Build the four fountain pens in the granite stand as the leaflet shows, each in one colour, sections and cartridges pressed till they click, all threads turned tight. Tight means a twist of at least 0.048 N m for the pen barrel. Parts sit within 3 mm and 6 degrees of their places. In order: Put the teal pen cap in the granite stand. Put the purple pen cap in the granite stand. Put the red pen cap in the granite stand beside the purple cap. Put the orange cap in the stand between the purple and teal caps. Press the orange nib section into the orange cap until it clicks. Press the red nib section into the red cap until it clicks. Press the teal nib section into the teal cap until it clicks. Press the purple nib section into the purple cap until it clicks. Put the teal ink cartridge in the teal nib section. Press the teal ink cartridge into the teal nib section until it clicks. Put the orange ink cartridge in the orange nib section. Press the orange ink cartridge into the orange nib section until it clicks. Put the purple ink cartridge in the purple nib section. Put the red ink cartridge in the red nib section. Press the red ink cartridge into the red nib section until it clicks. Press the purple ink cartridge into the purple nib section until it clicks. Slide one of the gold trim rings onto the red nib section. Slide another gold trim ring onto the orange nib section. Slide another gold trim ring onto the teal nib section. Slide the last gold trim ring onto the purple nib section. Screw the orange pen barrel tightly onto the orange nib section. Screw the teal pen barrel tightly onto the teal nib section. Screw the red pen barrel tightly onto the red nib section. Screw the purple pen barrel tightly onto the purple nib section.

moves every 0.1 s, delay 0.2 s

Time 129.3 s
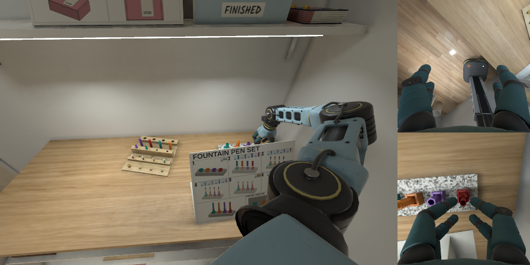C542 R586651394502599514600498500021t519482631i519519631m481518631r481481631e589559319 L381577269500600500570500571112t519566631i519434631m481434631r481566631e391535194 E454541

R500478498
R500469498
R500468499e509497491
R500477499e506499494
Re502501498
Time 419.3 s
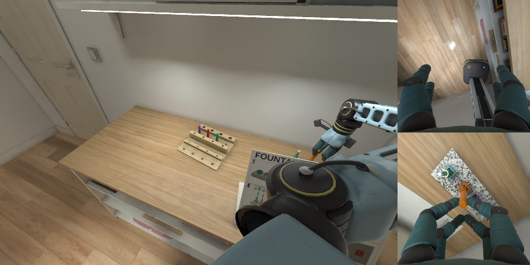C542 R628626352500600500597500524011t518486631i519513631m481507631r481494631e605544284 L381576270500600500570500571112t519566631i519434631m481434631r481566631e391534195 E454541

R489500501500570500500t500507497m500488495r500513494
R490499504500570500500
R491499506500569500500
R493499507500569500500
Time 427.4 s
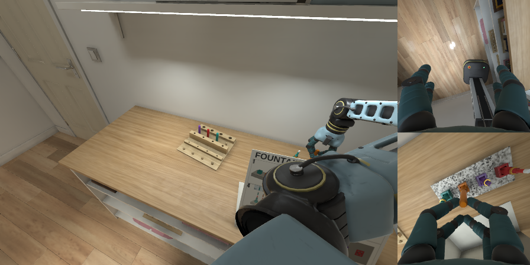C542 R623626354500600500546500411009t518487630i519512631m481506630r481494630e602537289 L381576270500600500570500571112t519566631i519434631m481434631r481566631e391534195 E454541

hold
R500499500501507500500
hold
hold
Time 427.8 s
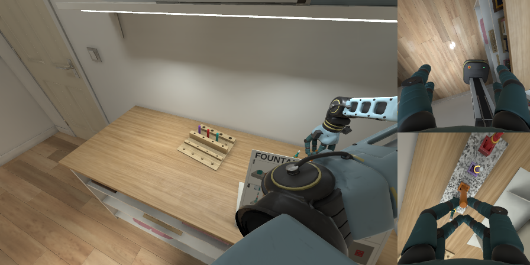C542 R623626356500600500511500401009t518487630i519512631m481506630r481494630e601536291 L381576270500600500570500571112t519566631i519434631m481434631r481566631e391534195 E454541

R500501500500508500500t501510496i500483492m500486492r500514492
R500502501500516500500t501519491i500471483m500474483r500526483
R500501502500522500500t500526485i500462473m500466473r500534473
R500501503500524500500m500466473r500534473
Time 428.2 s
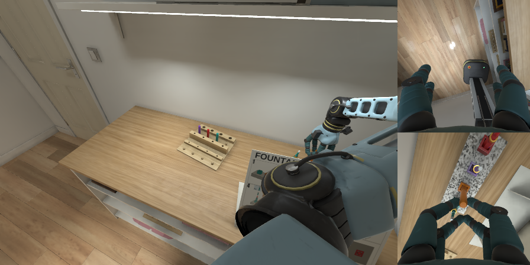C542 R623626356500600500505500400009t518487630i519512631m481505630r481494630e601536292 L381576270500600500570500571112t519566631i519434631m481434631r481566631e391534195 E454541

R500500503500524500500
R501500503500524500500
R501500503500524500500
R501500502500524500500
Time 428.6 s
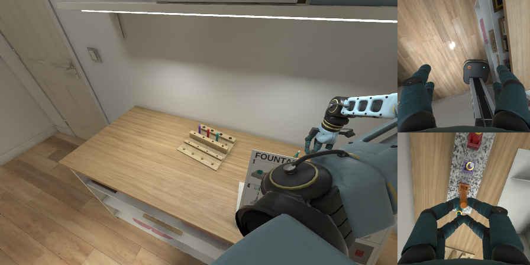C542 R623626358501600500477500403007t518488630i519511630m481505629r481495629e600535294 L381576270500600500570500571112t519566631i519434631m481434631r481566631e391534195 E454541

R501500502501524500500
R502500502501524500500e499501504
R503500503501525501500
R503500502500525501500
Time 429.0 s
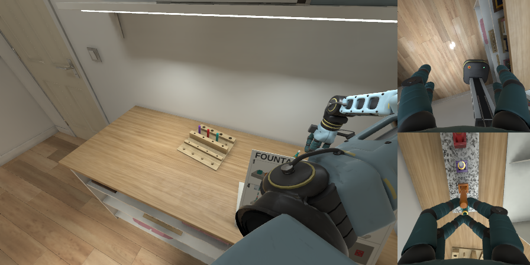C542 R623626359501600500450500413007t518488630i519511630m481505629r481495629e599534296 L381576270500600500570500571112t519566631i519434631m481434631r481566631e391534195 E454541

R503500502500524500500
R503500502500524500500
R503500502501524500500
R503500501501525500500
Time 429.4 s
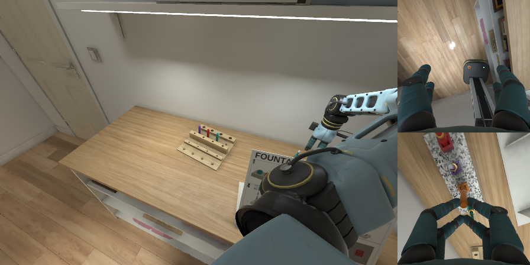C542 R624626360500600499427500431007t518488630i519512630m481505629r481495629e598535298 L381576270500600500570500571112t519566631i519434631m481434631r481566631e391534195 E454541

R504500501501525500500
R504500501500524500500
R504500501500524500500
R504500500500524500500
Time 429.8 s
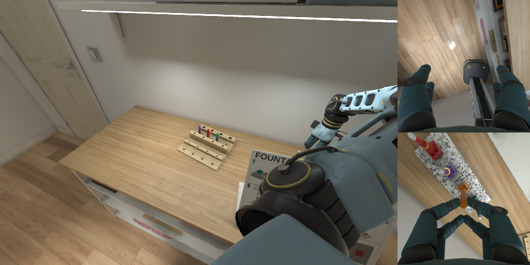C542 R625626361500600500410500456007t518488630i519512630m481505629r481495629e597534300 L381576270500600500570500571112t519566631i519434631m481434631r481566631e391534195 E454541

R504500500500524500500
R504500499500524500500e499501502
R503500499500519500500t501524487i499462473
R499499499500495500500
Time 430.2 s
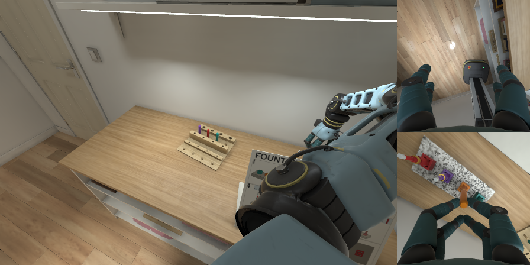C542 R627626361500600499401500483007t517488630i519512630m481505629r481495629e596534302 L381576270500600500570500571112t519566631i519434631m481434631r481566631e391534195 E454541

hold
hold
hold
hold
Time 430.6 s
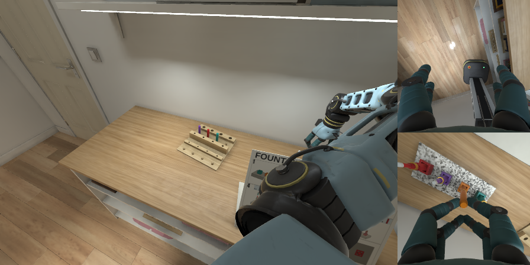C542 R626626361500600499401500483007t518488630i519511630m481505629r481495629e596534301 L381576270500600500570500571112t519566631i519434631m481434631r481566631e391534195 E454541

R502499499501508500500
R503499499502515500500
R504499499501521500500
R504499498501522500500
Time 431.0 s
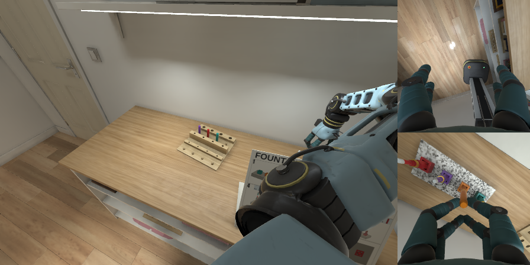C542 R627626361500600499401500486007t518488630i519511630m481505629r481495629e596534301 L381576270500600500570500571112t519566631i519434631m481434631r481566631e391534195 E454541

R504500498500523500500
R504500498500523500500
R504500498500523500500
R504499498500523500500t501524487i499462472
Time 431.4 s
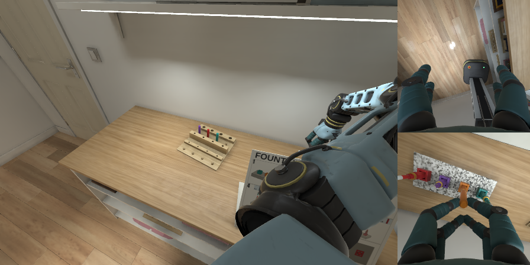C542 R628626361500600500401500513007t518488630i519511630m481505629r481495629e595534302 L381576270500600500570500571112t519566631i519434631m481434631r481566631e391534195 E454541

R504499498500523499500
R504499497500523499500
R503500497500522500500
R503500497500521500500
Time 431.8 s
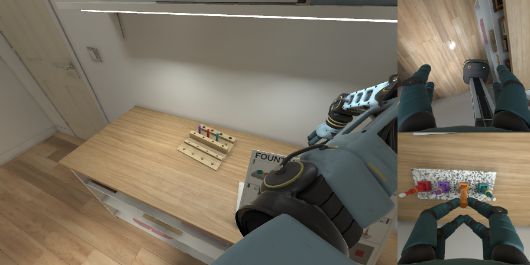C542 R629626361500600500408500539007t518488630i519511630m481505629r481495629e594533304 L381576270500600500570500571112t519566631i519434631m481434631r481566631e391534195 E454541

R502500497500515500500
hold
hold
Ri499462472
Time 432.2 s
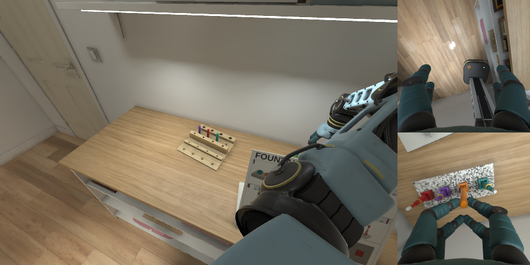C542 R630626360500600500419500558007t518488630i519511630m481505629r481495629e594533305 L381576270500600500570500571112t519566631i519434631m481434631r481566631e391534195 E454541

Ri499462472
R500499499501499500500i499462472
R499498500501493500500i499462472
R498498500500485500500i499462472
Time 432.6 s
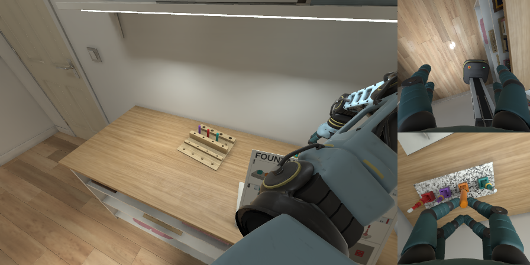C542 R630626360500600500419500559007t518488630i519511630m481505629r481495629e594532305 L381576270500600500570500571112t519566631i519434631m481434631r481566631e391534195 E454541

R497497500500479500500i499462472
R497496500500478500500t500518491i499469481m500473482r500527482
R498496500500485500500t500506497i500489495m500490495r500510495
R499496499t500499500i500501500m500501500r500499500
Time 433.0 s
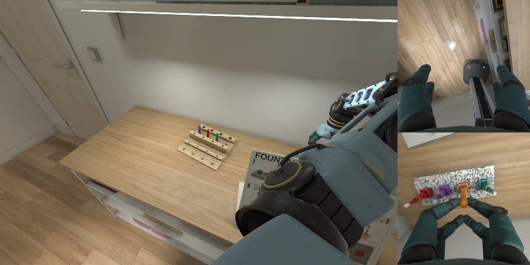C542 R629626360500600500410500544007t519488630i519511630m481505629r481495629e594532304 L381576270500600500570500571112t519566631i519434631m481434631r481566631e391534195 E454541

R500497499t500497500i500503500m500503500r500497500
R500497499t500496500i500505500m500505500r500495500
Rt500494500i500505500m500510500r500491500
Rt500495501m500510501r500491501
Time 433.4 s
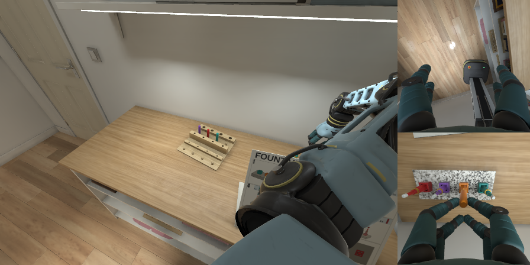C542 R629625361500600500406500535013t519485630i519514631m481507630r481492630e594532304 L381576270500600500570500571112t519566631i519434631m481434631r481566631e391534195 E454541

Rt500499501r500492501
hold
hold
R500490499m500502500
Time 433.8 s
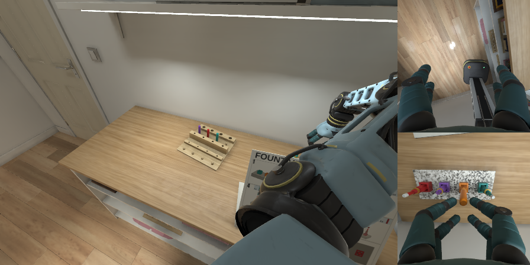C542 R629624361500600500406500535021t519481631i519518631m481517631r481483631e594532303 L381576270500600500570500571112t519566631i519434631m481434631r481566631e391534195 E454541

R500481499
R500474498t500499500
R500474497
R500482498
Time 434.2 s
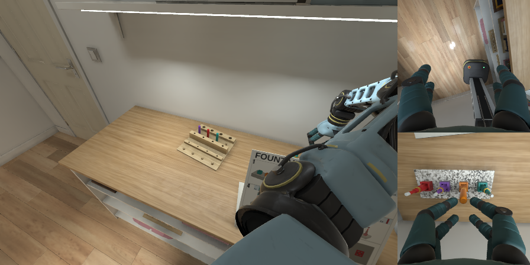C542 R629620361500600500406500535020t519482631i519519631m481519631r481482631e593530302 L381576269500600500570500571112t519566631i519434631m481434631r481566631e391534195 E454541

R500491499
hold
R500499499
hold
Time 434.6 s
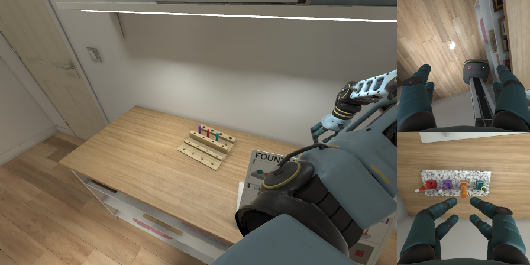C542 R629615361500600500406500535021t519481631i519519631m481519631r481482631e593528301 L381576270500600500570500571112t519566631i519434631m481434631r481566631e391534195 E454541

B501500500
B508503501
B521508502
B534513503
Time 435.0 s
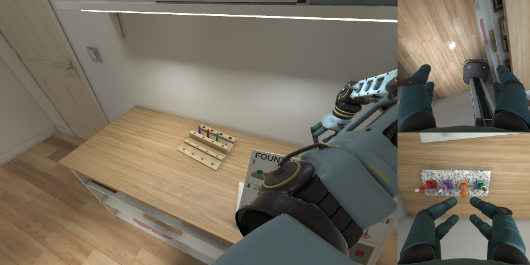C542 R629615361500600500406500535021t519481631i519519631m481519631r481482631e592528302 L381576270500600500570500571112t519566631i519434631m481434631r481566631e390534195 E454541

B542516504
B543517504
B536515503
B524510502
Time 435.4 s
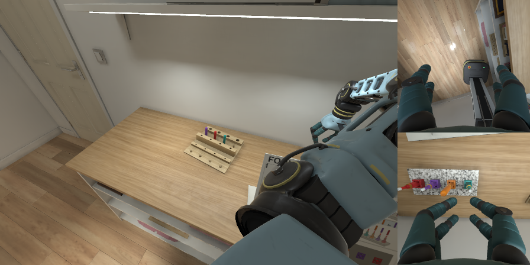C542 R629615361500600500406500535021t519481631i519519631m481519631r481482631e590527302 L381576269500600500570500571112t519566631i519434631m481434631r481566631e388535195 E454541

hold
hold
hold
hold
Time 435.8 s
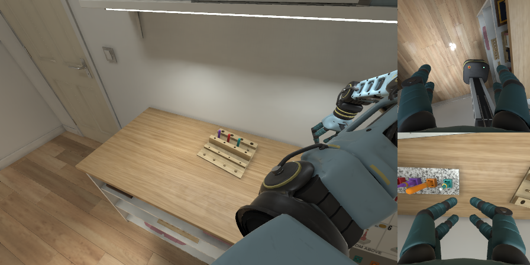C542 R630615360501600500406501535021t519481631i519519631m481519631r481482631e595528300 L382577269500600500570500571112t519566631i519434631m481434631r481566631e393534193 E454541

hold
hold
hold
hold
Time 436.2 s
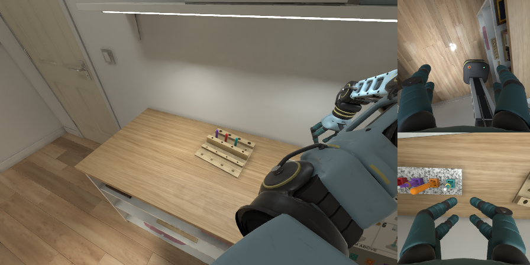C542 R629615361500600500406500535021t519481631i519519631m481519631r481482631e593527301 L381576270500600500570500571112t519566631i519434631m481434631r481566631e391534195 E454541

hold
hold
hold
hold
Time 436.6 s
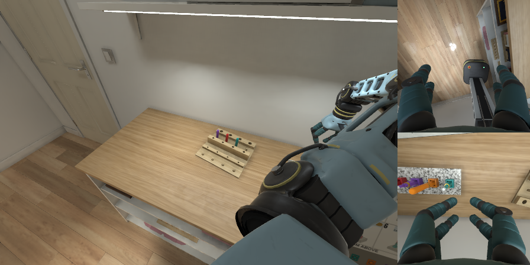C542 R629615361500600500406500535021t519481631i519519631m481519631r481482631e593528301 L381576270500600500570500571112t519566631i519434631m481434631r481566631e391534195 E454541

R498498499500498500500t500498500i500502500m500502500r500497500
R492494502500489500500
R483490507500477500500
R471494512500461500500
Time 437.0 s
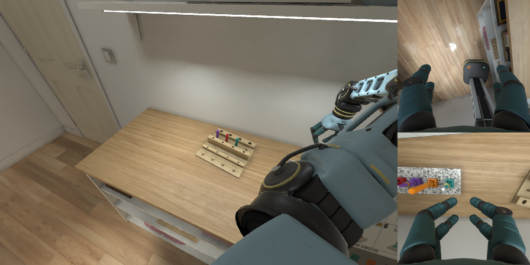C542 R629615361500600500406500534023t519480631i519519631m481519631r481481631e593527301 L381576270500600500570500571112t519566631i519434631m481434631r481566631e391534195 E454541

R461500515500449500500
R455506516500441500500
R454509515500438501500
R454509513500438501500e504509502
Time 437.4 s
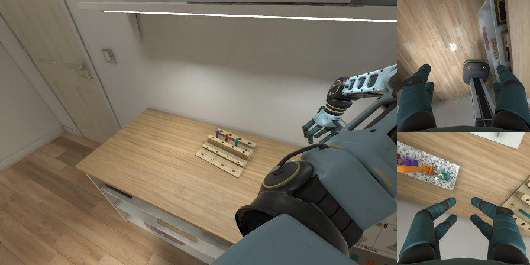C542 R618614366500600500401500487025t519479631i519520631m481521631r481479631e592526301 L381576270500600500570500571112t519566631i519434631m481434631r481566631e391534195 E454541

R455509512501438501500
R457509511501438500500
R458509509501438500500
R460509509500438500500
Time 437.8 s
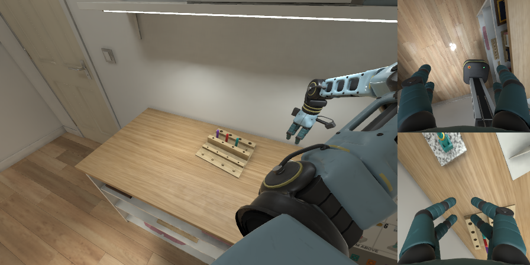C542 R603617371500600500436500423025t519479631i519520631m481521631r481479631e593529302 L381576270500600500570500571112t519566631i519434631m481434631r481566631e391534195 E454541

R461509508500438501500
R464509508500437501500
R466509508500437501500
R467509509501438501500
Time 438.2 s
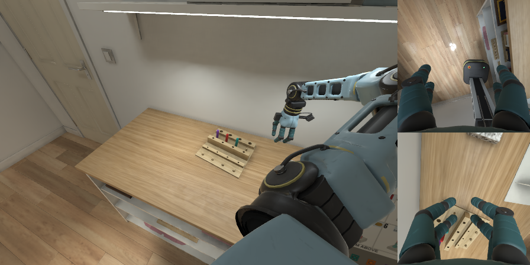C542 R589621374500600499506499400025t519479631i519520631m481521631r481479631e594533306 L381576270500600500570500571112t519566631i519434631m481434631r481566631e391534195 E454541

R469509510501438500500e499520513
R470509512501438500500
R472509513500438500500
R473509515500438500500
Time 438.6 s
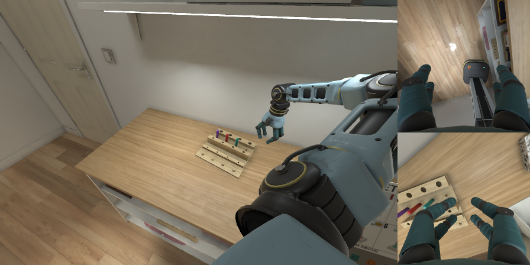C542 R576625379500600500579500439025t519479631i519520631m481521631r481479631e593540310 L381576269500600500570500571112t519566631i519434631m481434631r481566631e391534195 E454541

R473509516500438500500
R473509518501437501500
R473510519501438501500
R473513521501439501500
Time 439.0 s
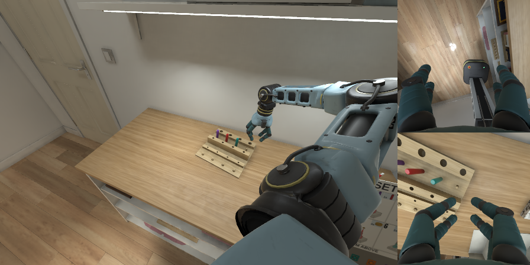C542 R568628384500600499600500500025t519479631i519520631m481521631r481479631e590547317 L381576269500600500570500571112t519566631i519434631m481434631r481566631e391534194 E454541

R475517521501444500500
R481523515501459500500
R489526508501476500500
R495520502501489500500
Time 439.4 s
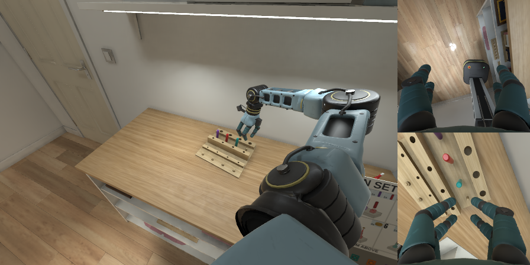C542 R559633392500600499576500565025t519479631i519520631m481521631r481479631e584556324 L381576269500600500570500571112t519566631i519434631m481434631r481566631e391534194 E454541

hold
hold
hold
hold
